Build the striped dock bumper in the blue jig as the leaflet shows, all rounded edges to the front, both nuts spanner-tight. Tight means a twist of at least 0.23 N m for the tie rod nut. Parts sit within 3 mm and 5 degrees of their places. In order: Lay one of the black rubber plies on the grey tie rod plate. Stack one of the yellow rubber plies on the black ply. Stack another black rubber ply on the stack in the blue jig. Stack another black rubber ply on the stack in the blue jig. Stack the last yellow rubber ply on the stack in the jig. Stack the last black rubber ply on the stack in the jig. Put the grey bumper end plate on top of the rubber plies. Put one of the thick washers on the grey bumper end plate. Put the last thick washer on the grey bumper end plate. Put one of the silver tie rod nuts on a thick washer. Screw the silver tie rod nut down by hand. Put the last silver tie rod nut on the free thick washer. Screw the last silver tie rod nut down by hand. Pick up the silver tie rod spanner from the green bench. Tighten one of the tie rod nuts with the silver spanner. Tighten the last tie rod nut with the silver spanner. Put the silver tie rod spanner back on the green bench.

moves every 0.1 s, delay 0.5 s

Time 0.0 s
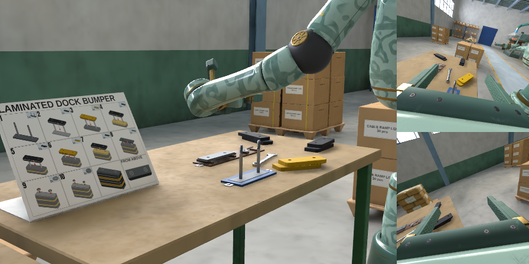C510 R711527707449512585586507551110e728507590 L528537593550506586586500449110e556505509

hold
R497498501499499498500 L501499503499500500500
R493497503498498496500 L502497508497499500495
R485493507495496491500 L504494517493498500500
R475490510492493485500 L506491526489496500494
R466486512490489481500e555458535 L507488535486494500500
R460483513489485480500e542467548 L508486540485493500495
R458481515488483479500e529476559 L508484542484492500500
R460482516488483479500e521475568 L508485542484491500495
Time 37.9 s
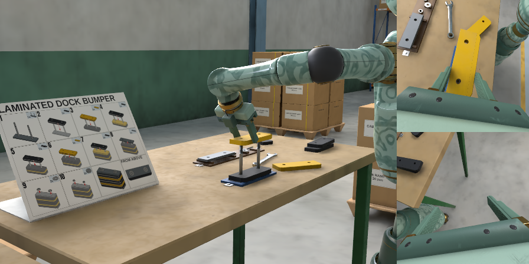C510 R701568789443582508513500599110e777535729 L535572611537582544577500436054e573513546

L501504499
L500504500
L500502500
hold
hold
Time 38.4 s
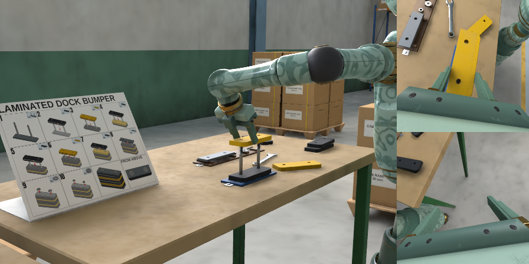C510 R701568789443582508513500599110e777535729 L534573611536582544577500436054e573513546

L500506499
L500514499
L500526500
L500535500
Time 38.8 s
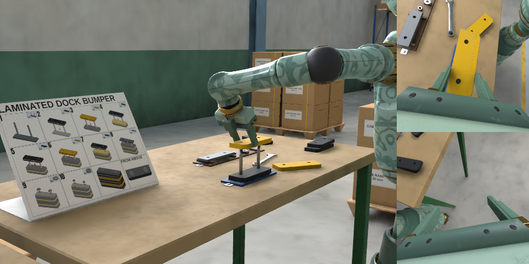C510 R701568789443582508513500599110e777535729 L535574611536582544577500436054e573513546

L500537500
L500533499
L500523499
L500513499
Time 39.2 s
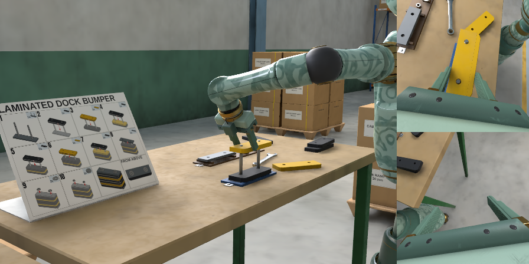C510 R701568789443582508513500599110e777535729 L535579611537582544577500436054e572514547

hold
L500501500500501500500
hold
hold
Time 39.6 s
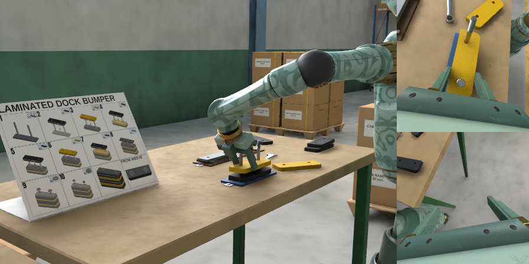C510 R701568789443582508513500599110e777535729 L535594611537582544577500436054e569516550

L500500500500500500500
hold
hold
hold
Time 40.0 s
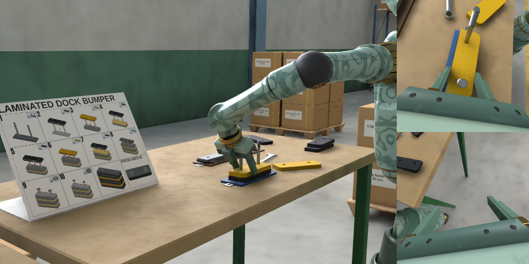C510 R701568789443582508513500599110e777535729 L535596611537582544577500436054e568516552

L500499500
hold
hold
hold
L500500500500500500518
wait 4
L499497497
L496493494
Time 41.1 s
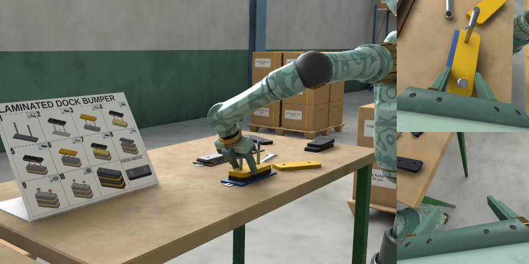C510 R701568789443582508513500599110e777535729 L534596611537582544577500436070e568516552

L490483490
L483472486500499500500
L484471502499495500500
L492480530497492501500
L499490551497490501500
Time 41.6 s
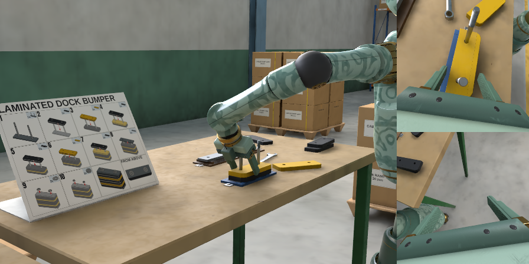C510 R701568789443582508513500599110e777535729 L534595610537582544577500436072e568516552

L502497557498490501500
L504500557498490501500
L504500557498489501500
L505499557498489501500
